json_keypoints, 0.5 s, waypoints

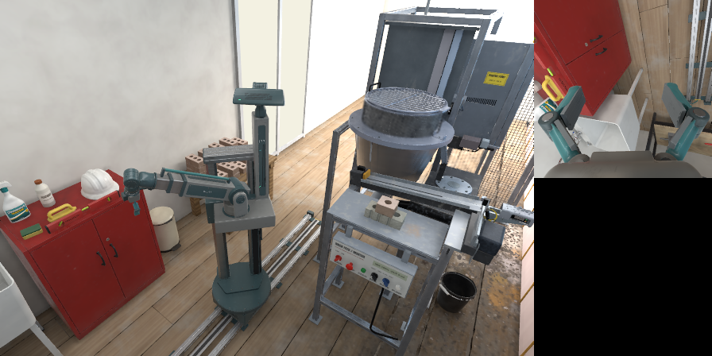R 123 -536 1154, -28 -25 -93, 81 46 -37, 96. Base. Camera 1447 -62 2127, -82 15 -55, 18 98 0
{"arm": {"points": [156.6, -505.7, 1265.6, 76.5, -562.6, 1175.6, 170.2, -509.0, 1133.1]}, "base": [0.0, 0.0, 0.000]}

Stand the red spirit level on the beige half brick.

{"arm": {"points": [148.4, -519.6, 1268.2, 64.6, -575.6, 1181.1, 158.0, -524.2, 1135.4]}, "base": [-0.1, 0.1, 0.000]}
